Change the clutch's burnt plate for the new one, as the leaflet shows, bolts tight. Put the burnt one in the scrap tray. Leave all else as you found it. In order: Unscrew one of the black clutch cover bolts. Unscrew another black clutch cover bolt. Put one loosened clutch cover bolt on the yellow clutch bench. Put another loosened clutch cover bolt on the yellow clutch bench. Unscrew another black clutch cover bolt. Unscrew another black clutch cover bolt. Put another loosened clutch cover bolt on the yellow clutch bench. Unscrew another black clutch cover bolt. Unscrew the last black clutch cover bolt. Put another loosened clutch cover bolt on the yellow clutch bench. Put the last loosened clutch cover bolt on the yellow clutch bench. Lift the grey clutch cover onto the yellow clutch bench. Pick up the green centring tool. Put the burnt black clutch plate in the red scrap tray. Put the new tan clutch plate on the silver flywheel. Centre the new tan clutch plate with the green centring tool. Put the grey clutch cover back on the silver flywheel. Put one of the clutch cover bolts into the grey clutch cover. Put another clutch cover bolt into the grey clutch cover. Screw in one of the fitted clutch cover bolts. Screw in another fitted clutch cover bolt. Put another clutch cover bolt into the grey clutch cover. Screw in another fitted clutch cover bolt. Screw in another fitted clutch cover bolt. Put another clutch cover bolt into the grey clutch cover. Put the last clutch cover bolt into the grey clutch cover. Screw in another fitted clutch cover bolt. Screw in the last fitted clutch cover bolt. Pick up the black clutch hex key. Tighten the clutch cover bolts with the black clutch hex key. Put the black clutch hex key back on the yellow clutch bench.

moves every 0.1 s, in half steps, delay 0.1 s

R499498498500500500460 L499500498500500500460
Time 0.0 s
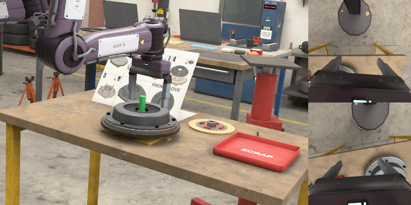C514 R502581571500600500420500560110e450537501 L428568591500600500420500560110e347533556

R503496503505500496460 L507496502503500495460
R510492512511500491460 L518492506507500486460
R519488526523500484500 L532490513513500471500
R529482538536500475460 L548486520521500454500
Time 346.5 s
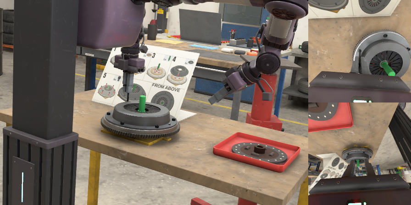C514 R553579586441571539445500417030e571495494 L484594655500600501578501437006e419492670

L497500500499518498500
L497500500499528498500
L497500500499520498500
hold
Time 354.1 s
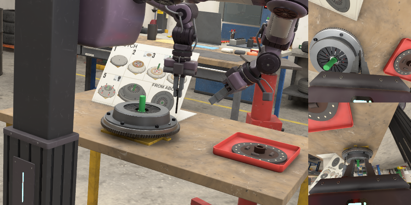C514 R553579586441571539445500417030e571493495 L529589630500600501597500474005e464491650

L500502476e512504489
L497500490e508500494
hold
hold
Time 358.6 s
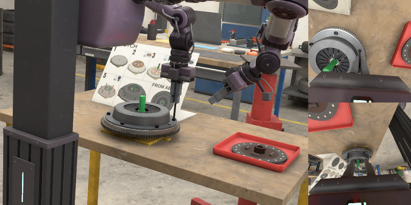C514 R553579587441571539445500417030e571494494 L527592628500600501588501453005e463491650

L496476468500484500500
L494484448500474500500
Re502502503 L489494431500462500500e517508485
L477498428500456500500e515498487
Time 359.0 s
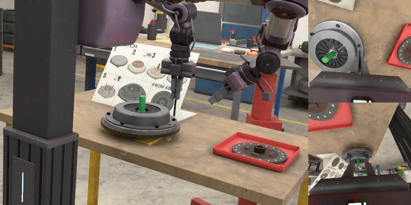C514 R553579587441571539445500417030e571495494 L526589619500600501595500468005e465492649

L466500433500456500500e510498493
L458502446500462500500e502502496
L457502457500470500500e502492499
L466502473498482501500e500490500
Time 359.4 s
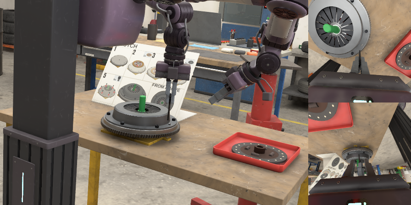C514 R553579586441571539445500417030e571494494 L520589607500600501600500496005e466491648

L481500487
L489500495500498500500
hold
hold
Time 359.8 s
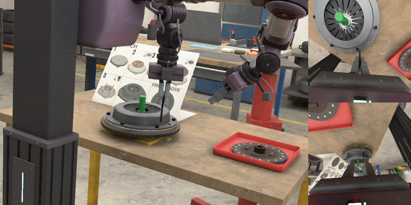C514 R553579586441571539445500417030e571495494 L515589603499600500600501504005e465490648

hold
L494498502494500499500
L488498504490500500500
L485500506486500498500
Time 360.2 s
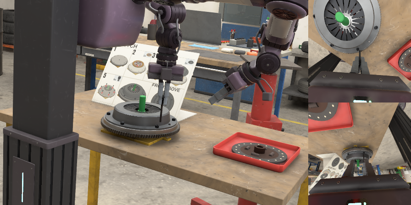C514 R553579586441571539445500417030e571495494 L514589604499600497600501504005e463491650

L484504509483500497500
L489508508486500498500
L495510504492502499500
L497510500
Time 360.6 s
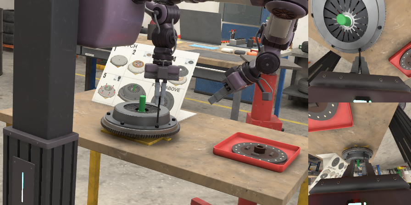C514 R553579587441571539445500417030e571495494 L512591606501599487600500504005e457493655

L499508498500500500500
L498504501500496500500
L497502502501494502500
L498502497508494501500
